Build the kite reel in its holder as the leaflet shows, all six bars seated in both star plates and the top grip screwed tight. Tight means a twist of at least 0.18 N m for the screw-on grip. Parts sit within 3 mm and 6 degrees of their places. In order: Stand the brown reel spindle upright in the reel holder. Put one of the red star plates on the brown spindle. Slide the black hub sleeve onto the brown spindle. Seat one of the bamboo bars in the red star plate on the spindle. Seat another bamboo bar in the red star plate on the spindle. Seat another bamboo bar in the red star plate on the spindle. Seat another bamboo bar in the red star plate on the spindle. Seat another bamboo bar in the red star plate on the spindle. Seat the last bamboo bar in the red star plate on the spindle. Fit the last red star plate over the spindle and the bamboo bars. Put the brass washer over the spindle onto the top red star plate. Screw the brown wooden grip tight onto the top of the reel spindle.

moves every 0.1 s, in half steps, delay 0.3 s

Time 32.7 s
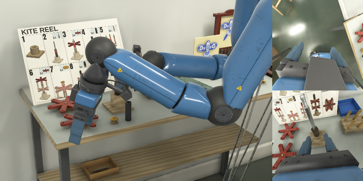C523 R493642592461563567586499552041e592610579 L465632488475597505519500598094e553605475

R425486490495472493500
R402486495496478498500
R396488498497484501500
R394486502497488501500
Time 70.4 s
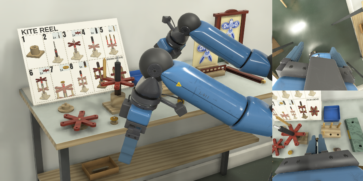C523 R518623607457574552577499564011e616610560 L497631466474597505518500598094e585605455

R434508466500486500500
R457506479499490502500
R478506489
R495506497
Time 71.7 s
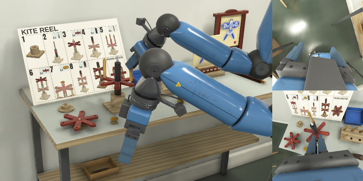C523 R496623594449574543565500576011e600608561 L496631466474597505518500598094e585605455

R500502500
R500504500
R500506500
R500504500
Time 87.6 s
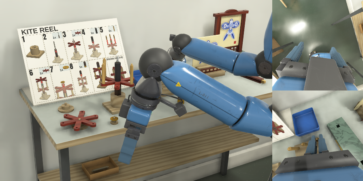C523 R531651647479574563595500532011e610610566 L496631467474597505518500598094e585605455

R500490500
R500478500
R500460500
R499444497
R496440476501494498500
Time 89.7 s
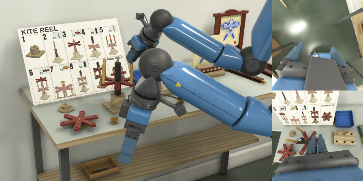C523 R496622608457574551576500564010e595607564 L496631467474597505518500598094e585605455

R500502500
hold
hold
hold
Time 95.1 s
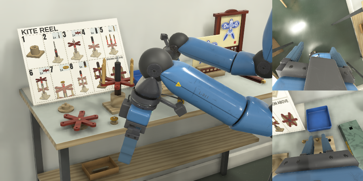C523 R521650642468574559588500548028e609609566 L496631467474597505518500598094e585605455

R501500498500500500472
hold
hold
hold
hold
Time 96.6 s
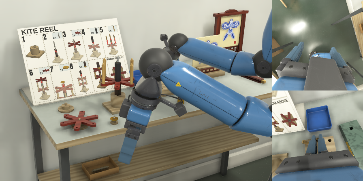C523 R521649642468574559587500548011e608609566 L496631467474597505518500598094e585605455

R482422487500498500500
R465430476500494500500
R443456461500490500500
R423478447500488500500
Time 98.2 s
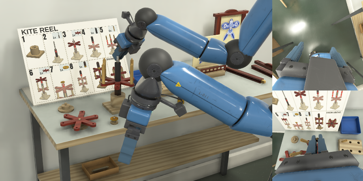C523 R484622616456574551576500565011e584602568 L496631466474597505518500598094e585605455

hold
R502502501
R502504501502500501500
R502504501
R501504498
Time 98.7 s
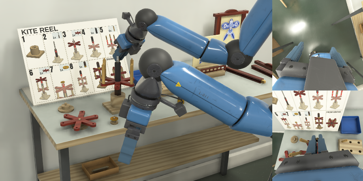C523 R484623616456574551576500565011e584602568 L496631466474597505518500598094e585605455

R501504498
R500504500
R502504501
R502506501
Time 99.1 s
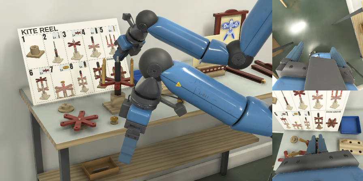C523 R484624616456574551576500565011e585603568 L496631467474597505518500598094e585605455

R500506500
R500504500
hold
hold
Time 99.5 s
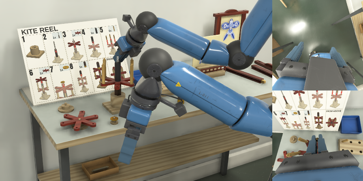C523 R484625616456574551576500565011e585603568 L496631466474597505518500598094e585605455

R500500500500500500518
hold
hold
hold
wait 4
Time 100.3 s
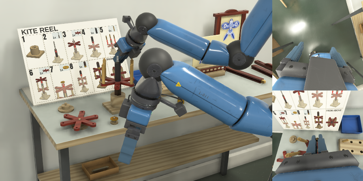C523 R484626616456574551576500565011e585603567 L496631467474597505518500598094e585605455

R504494497
R509486491
R517476484
R527462477
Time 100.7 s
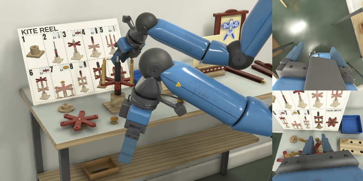C523 R484626616456574551576500565029e585603567 L496631467474597505518500598094e585605455

R539464492500506500500
R558484526500512500500
R569510554498516499500
R570534563498516499500
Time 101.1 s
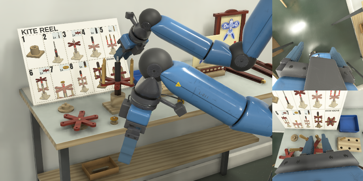C523 R488621612456574551576500565029e587604566 L496631467474597505518500598094e585605455

R565552563500516500500
R560564556500516500500
R548560543501512498500
R534548530501508498500
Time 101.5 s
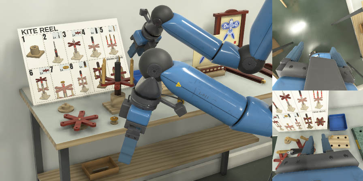C523 R502622622462574555582500557029e595607567 L497631466474597505518500598094e585605455

R520532519500506500500
R509518509
R501508503
R499504502
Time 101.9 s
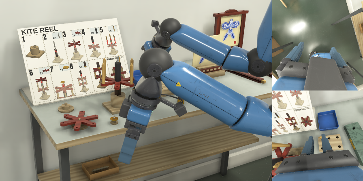C523 R512635632467574558587500549029e603608566 L497631466474597505518500598094e585605455

hold
hold
R496514503
R494530508
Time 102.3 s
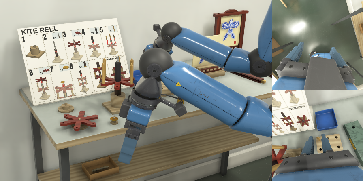C523 R513637633468574559588500548029e604609566 L496631467474597505518500598094e585605455

R491544514
R490552515
R494544513
R496530507
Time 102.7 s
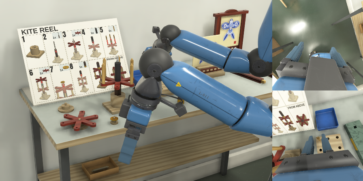C523 R513641634468574559588500548029e603608567 L497631466474597505518500598094e585605455

R498514504
R500504500
hold
R500500500500500500472
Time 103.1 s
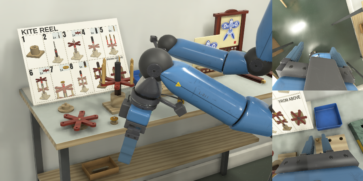C523 R511650637468574559588500548029e602608568 L496631467474597505518500598094e585605455

hold
hold
hold
hold
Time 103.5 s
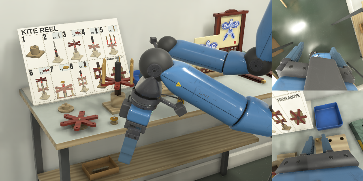C523 R511651637468574559588500548029e602608568 L497631466474597505518500598094e585605455

hold
R501498498
R501490498
R500478500
R500460500
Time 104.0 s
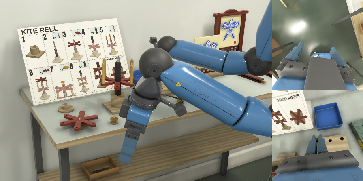C523 R511651637468574559588500548011e602608568 L497631466474597505518500598094e585605455

R500442500
R499424497
R497410496500498500500
R498400495
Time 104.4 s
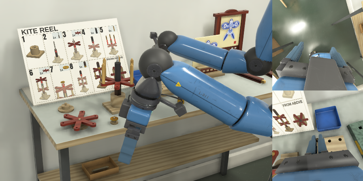C523 R511644637468574559588500548011e602608568 L496631467474597505518500598094e585605455

R497396492500498500500
R500402478500496500500
R503416462500494500500
R508438437500490500500
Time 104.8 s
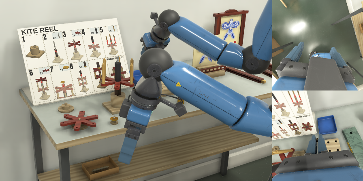C523 R511624636467574558587500549011e599607569 L496631467474597505518500598094e585605455

R509458413501486498500
R499468402501484498500
R484472401500482500500
R463472406500482500500
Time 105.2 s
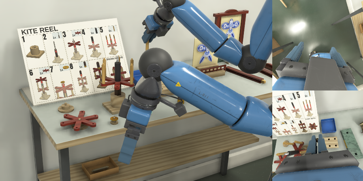C523 R511608625463574556584500555011e596606569 L496631467474597505518500598094e585605455

R445472413498480499500
R428474425498482499500
R417478437500482500500
R420494450500484500500
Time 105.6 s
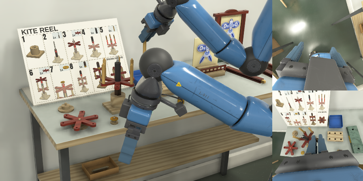C523 R506601603456574551576500565011e595607564 L497631466474597505518500598094e585605455

R433518460499488502500
R455552474499492502500
R477578484
R492588489499496502500
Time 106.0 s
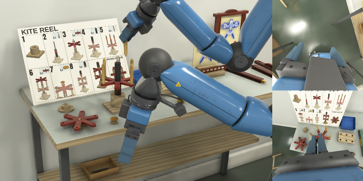C523 R489598590451574545567499574011e583602561 L496631466474597505518500598094e585605455

R496582494
R499560497
R501538498
R501520498
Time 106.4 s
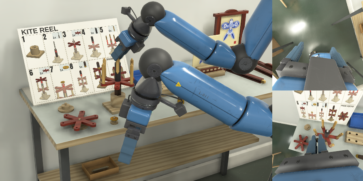C523 R484615587449574543565500576011e586604560 L497631467474597505518500598094e585605455

R501510498
R502506501
R502504501
R500502500
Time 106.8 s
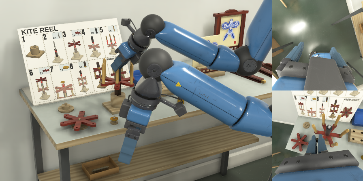C523 R484622586449574543564500576011e589605559 L496631466474597505518500598094e585605455

R500502500
hold
hold
hold
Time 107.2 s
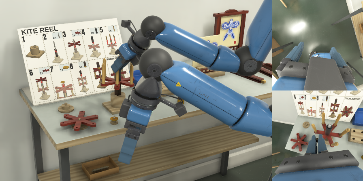C523 R484623586449574543564500576011e590605559 L497631467474597505518500598094e585605455

R500500500
R499502502
R499504502
R500504500
hold
R500504500
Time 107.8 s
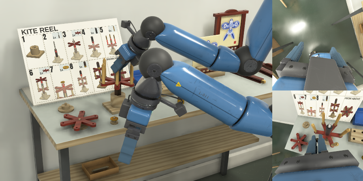C523 R484624587449574543564500576011e590605560 L496631466474597505518500598094e585605455

R500506500
R500506500
R500504500
R500504500
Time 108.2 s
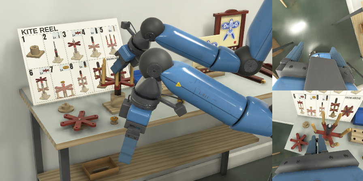C523 R483625587449574543564500576011e590605560 L496631466474597505518500598094e585605455

hold
hold
hold
R503500499500500500518
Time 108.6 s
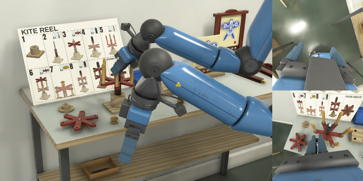C523 R483626587449574543564500576011e590605560 L496631466474597505518500598094e585605455

hold
R500498500
hold
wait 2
R504496497
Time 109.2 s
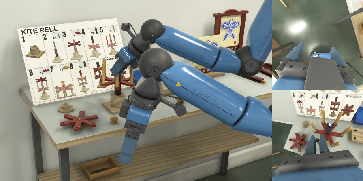C523 R484626587449574543564500576024e590605560 L497631466474597505518500598094e585605455

R511486492
R520474483
R528462474
R526474457502498501500
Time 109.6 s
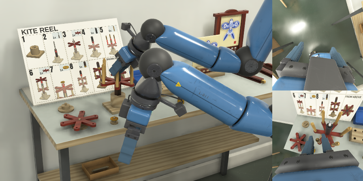C523 R484625586449574543564500576029e590605559 L496631467474597505518500598094e585605455

R515508438504494502500
R490538429504490502500
R464556431503490504500
R445566440503492504500
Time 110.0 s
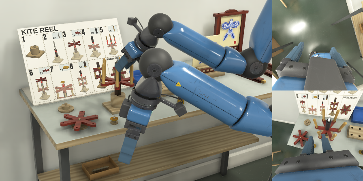C523 R489620578448573543563500577029e593606558 L497631467474597505518500598094e585605455

R434568448501492503500
R432564453499490502500
R433558460499492502500
R446546469499494502500
